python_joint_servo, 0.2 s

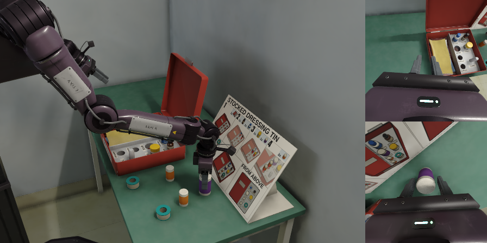R joints 21 10 19 49 -8 -72 32, 511 -403 59, 0 0 -100, -72 -70 0, 58. L joints -19 42 -1 118 -39 -30 45, 464 219 263, 62 -34 -71, -48 -87 0, 24. Torso joints 945. Base. Camera -151 -1089 868, 54 67 -51, 78 -63 0
right.servo_j([0.370, 0.182, 0.328, 0.853, -0.139, -1.260, 0.559])
right.gripper.move(0.058)
left.servo_j([-0.340, 0.729, -0.013, 2.061, -0.686, -0.515, 0.789])
left.gripper.move(0.024)
torso.move(0.945)
base.move(0.000, 0.000, 0.000)

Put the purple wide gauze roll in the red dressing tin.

right.servo_j([0.371, 0.182, 0.327, 0.852, -0.138, -1.261, 0.560])
right.gripper.move(0.024)
